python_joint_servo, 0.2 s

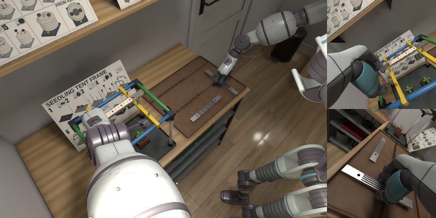R joints 108 122 -132 112 120 -35 -84, 235 -595 25, 5 -2 -100, 72 69 2, 19, tips 22 38 153, 34 78 154, 10 78 154. L joints 131 34 -120 101 93 -28 22, 751 -9 390, 10 -12 -99, -68 72 -15, 36, tips 21 -30 153, 33 -86 155, 9 -86 154. Torso joints 533. Base. Camera 532 303 1003, 4 -57 -82, -100 -6 -1
right.servo_j([1.879, 2.128, -2.300, 1.955, 2.088, -0.611, -1.464])
right.gripper.move(0.019)
right.move_thumb(0.022, 0.038, 0.153)
right.move_index(0.034, 0.078, 0.154)
right.move_middle(0.010, 0.078, 0.154)
left.servo_j([2.286, 0.600, -2.096, 1.758, 1.630, -0.494, 0.390])
left.gripper.move(0.036)
left.move_thumb(0.021, -0.030, 0.153)
left.move_index(0.033, -0.086, 0.155)
left.move_middle(0.009, -0.086, 0.154)
torso.move(0.533)
base.move(0.000, 0.000, 0.000)

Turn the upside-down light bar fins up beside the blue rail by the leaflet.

right.servo_j([1.880, 2.130, -2.302, 1.955, 2.090, -0.612, -1.467])
right.gripper.move(0.005)
right.move_thumb(0.026, 0.075, 0.138)
right.move_index(0.031, 0.061, 0.148)
right.move_middle(0.008, 0.061, 0.147)
left.servo_j([2.288, 0.468, -2.070, 1.660, 1.697, -0.585, 0.410])
